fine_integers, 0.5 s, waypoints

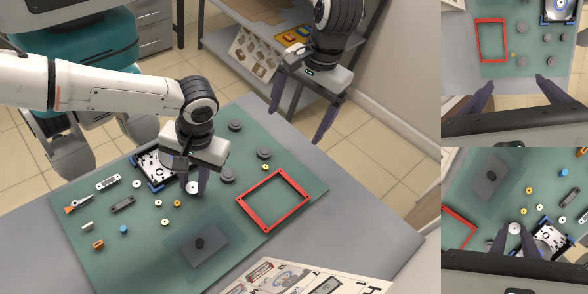R 486 13 33, 0 0 -100, -89 -46 0, 31. L 548 254 137, 0 0 -100, -100 -7 0, 112. Base. Camera 767 -222 634, -42 46 -78, 66 75 9
48613,1285,3304,26799,-16366,17,3144,54797,25355,13729,-22976,21412,-29,11152,0,0,0

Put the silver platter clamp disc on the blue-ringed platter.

46787,1922,6344,25936,-17702,20,2005,54798,25353,13728,-22976,21413,-29,11152,-20,1,-1
